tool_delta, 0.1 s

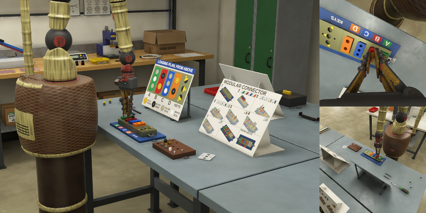R -165 627 2255, 0 100 0, -84 0 54, 12. Base. Camera 725, 0 26 97, 100 0 0

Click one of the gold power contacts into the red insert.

R499500501500500500494 B500500500
